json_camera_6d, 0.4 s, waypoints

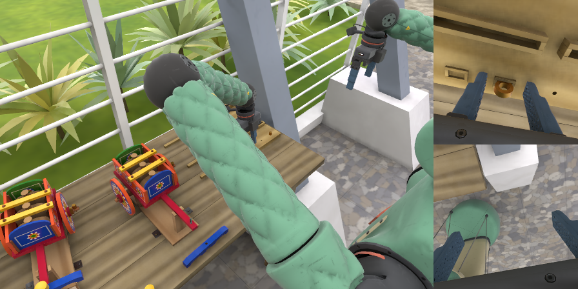R 474 -217 1031, 0 74 67, 73 -46 50, 110. L 126 -4 1216, 14 83 54, 73 -46 50, 46. Base. Camera 833, 0 -74 -67
{"right": {"position": [0.474, -0.217, 1.031], "rotation": [-0.679, -0.491, 0.546, 0.734, -0.456, 0.503], "gripper": 0.110}, "left": {"position": [0.126, -0.004, 1.216], "rotation": [-0.665, -0.326, 0.672, 0.733, -0.458, 0.503], "gripper": 0.046}, "base": [0.000, 0.000, 0.000]}

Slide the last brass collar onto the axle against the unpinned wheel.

{"right": {"position": [0.474, -0.217, 1.031], "rotation": [-0.679, -0.491, 0.546, 0.734, -0.456, 0.503], "gripper": 0.110}, "left": {"position": [0.126, -0.004, 1.216], "rotation": [-0.665, -0.324, 0.673, 0.733, -0.456, 0.504], "gripper": 0.000}, "base": [0.000, 0.000, 0.000]}
